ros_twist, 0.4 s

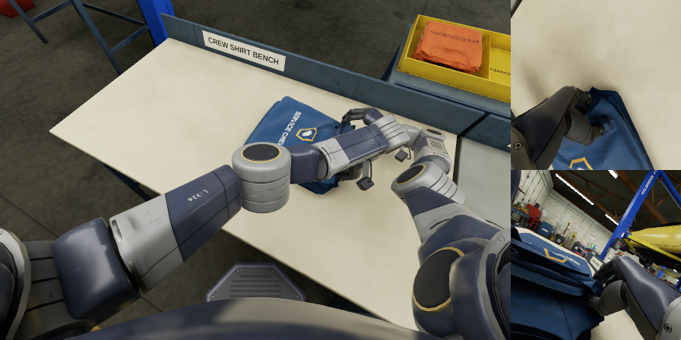R 613 -323 89, 35 62 -71, 50 52 69, 20, tips 16 31 124, 21 65 125, 4 66 125, -12 62 122, -28 63 109. L 438 -227 89, 35 62 -70, 13 71 69, 22, tips 15 -31 124, 21 -69 125, 4 -68 125, -13 -64 122, -28 -65 109. Base. Head 0 60. Camera 101 -3 685, 49 0 -87, 0 -100 0

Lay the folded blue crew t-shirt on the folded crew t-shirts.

right_twist: {linear: {x: -0.002, y: 0.003, z: 0.003}, angular: {x: 0.00, y: 0.00, z: 0.00}}
right_gripper: {position: 0.020}
right_thumb: {thumb_x: 0.000, thumb_y: 0.000, thumb_z: 0.000}
right_index: {index_x: 0.000, index_y: 0.000, index_z: 0.000}
right_middle: {middle_x: 0.000, middle_y: 0.000, middle_z: 0.000}
right_ring: {ring_x: 0.000, ring_y: 0.000, ring_z: 0.000}
right_little: {little_x: 0.000, little_y: 0.000, little_z: 0.000}
left_twist: {linear: {x: -0.001, y: 0.005, z: 0.002}, angular: {x: 0.00, y: 0.00, z: 0.00}}
left_gripper: {position: 0.022}
left_thumb: {thumb_x: 0.000, thumb_y: 0.000, thumb_z: 0.000}
left_index: {index_x: 0.000, index_y: 0.000, index_z: 0.000}
left_middle: {middle_x: 0.000, middle_y: 0.000, middle_z: 0.000}
left_ring: {ring_x: 0.000, ring_y: 0.000, ring_z: 0.000}
left_little: {little_x: 0.000, little_y: 0.000, little_z: 0.000}
cmd_vel: {linear: {x: 0.000, y: 0.000}, angular: {z: 0.000}}
head: {pan: 0.00, tilt: 0.00}
